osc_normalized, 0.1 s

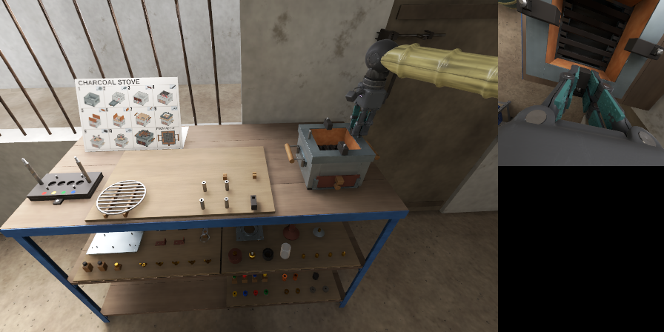R 786 -492 195, 0 0 -100, 100 -9 0, 18. Base. Head -9 39. Camera 135 -14 618, 76 -12 -64, -15 -99 0

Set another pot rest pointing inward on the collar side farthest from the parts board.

[-0.002, -0.002, -0.017, 0.000, 0.000, 0.000, 1.00, 0.000, 0.000, 0.000, 0.000, 0.000]
